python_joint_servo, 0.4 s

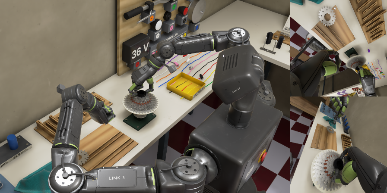R joints 109 49 -110 101 113 -46 -21, 495 -139 141, 0 0 -100, 44 90 0, 21, tips 18 22 106, 17 72 108, 6 45 63, -10 42 56, -22 42 51. L joints 88 48 -76 98 121 -74 142, 468 66 226, -2 -98 -20, 11 -20 97, 0, tips 33 -78 94, 29 -110 121, 5 -40 64, -10 -38 59, -22 -38 55. Torso joints 372. Base. Camera -210 768 1067, 47 -62 -63, -77 -64 5
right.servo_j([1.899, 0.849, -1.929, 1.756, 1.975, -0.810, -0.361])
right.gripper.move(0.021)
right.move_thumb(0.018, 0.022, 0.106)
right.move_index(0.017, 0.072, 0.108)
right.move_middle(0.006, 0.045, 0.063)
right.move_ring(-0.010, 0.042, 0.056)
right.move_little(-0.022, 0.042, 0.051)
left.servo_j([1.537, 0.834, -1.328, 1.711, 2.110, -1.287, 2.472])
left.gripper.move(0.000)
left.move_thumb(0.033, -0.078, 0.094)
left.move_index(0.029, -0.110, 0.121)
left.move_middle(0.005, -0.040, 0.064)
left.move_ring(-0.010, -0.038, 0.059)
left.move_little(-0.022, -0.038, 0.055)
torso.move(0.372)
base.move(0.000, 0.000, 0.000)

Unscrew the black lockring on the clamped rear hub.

right.servo_j([1.714, 0.673, -1.715, 1.366, 2.297, -1.320, -1.267])
right.gripper.move(0.006)
right.move_thumb(0.018, 0.032, 0.103)
right.move_index(0.019, 0.061, 0.103)
right.move_ring(-0.011, 0.042, 0.056)
right.move_little(-0.021, 0.042, 0.051)
left.servo_j([1.537, 0.833, -1.329, 1.709, 2.110, -1.287, 2.471])
left.move_thumb(0.033, -0.078, 0.095)
left.move_middle(0.005, -0.041, 0.064)
